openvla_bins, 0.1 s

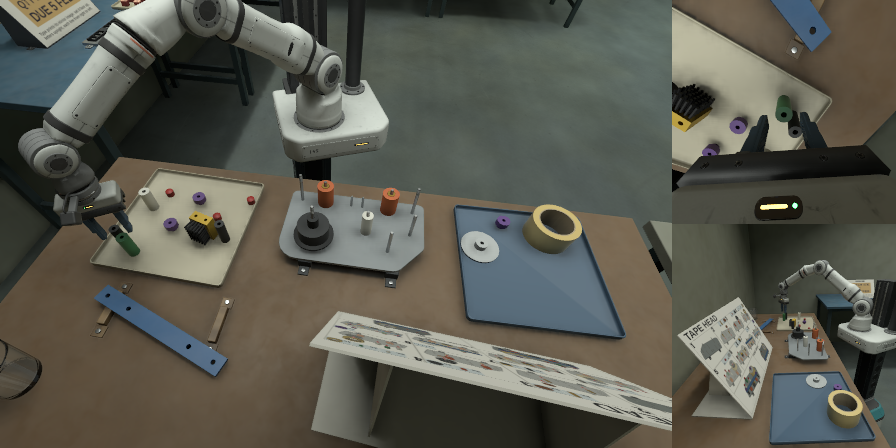R -503 14 762, -2 61 79, -92 30 -25, 43. Base. Camera 721, 2 -61 -79

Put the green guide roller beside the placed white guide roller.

128 131 131 128 128 128 101 128 128 128
